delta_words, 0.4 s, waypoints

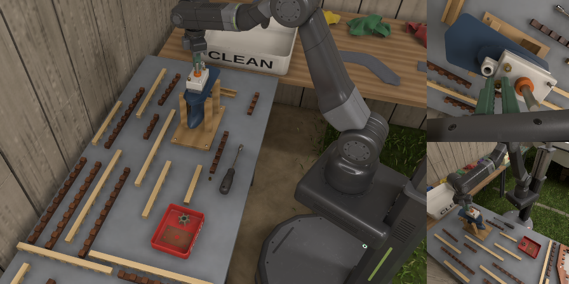R -55 852 1129, 0 100 0, 29 0 -96, 9. Base. Camera 1115, 0 74 67, 100 0 0

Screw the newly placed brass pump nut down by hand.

R left 1 near 1 cw 16 open 15 B500500500
